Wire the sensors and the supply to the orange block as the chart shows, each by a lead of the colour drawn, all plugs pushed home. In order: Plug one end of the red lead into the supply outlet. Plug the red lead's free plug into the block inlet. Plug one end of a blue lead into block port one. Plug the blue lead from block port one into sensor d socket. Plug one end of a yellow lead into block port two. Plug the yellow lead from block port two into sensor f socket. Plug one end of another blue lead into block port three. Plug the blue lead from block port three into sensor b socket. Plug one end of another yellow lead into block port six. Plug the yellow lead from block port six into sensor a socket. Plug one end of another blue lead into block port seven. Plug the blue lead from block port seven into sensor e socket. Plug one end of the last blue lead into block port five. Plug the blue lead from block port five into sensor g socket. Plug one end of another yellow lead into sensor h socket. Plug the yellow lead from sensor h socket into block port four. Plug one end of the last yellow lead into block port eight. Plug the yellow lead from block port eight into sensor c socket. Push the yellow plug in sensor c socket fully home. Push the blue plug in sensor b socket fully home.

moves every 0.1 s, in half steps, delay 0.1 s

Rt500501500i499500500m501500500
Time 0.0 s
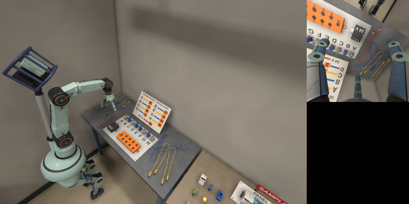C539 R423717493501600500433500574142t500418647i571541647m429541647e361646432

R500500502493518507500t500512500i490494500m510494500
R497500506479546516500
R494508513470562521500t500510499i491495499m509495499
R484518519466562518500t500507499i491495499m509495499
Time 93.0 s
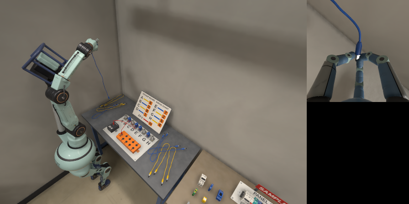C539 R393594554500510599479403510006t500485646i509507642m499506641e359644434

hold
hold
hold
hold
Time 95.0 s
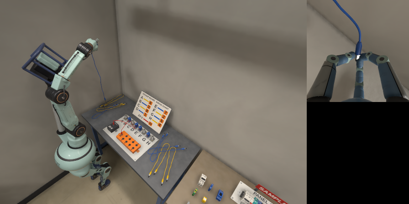C539 R393594554500510599479403510006t500485646i509507642m499506641e359644434

hold
hold
hold
hold
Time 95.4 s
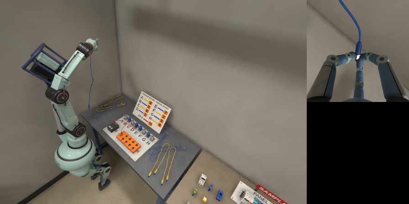C539 R393594554500510599479403510006t500485646i509507642m499506641e359644434

hold
hold
hold
hold
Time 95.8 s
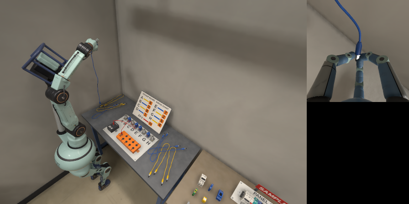C539 R393594554500510599479403510006t500485646i509507642m499506641e359644434

hold
hold
hold
hold
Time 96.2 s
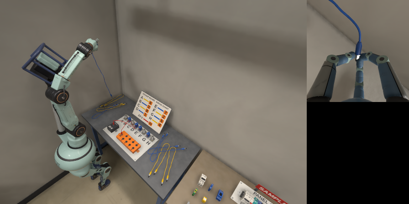C539 R393594554500510599479403510006t500485646i509507642m499506641e359644434

hold
hold
hold
hold
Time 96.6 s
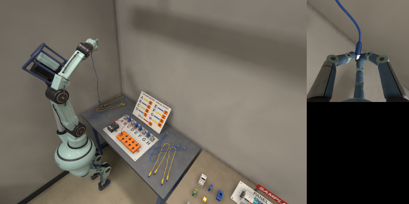C539 R393594554500510599479403510006t500485646i509507642m499506641e359644434

hold
hold
hold
hold
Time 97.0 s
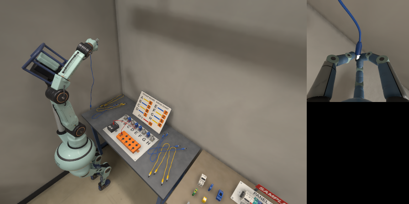C539 R393594554500510599479403510006t500485646i509507642m499506641e359644434

hold
hold
hold
hold
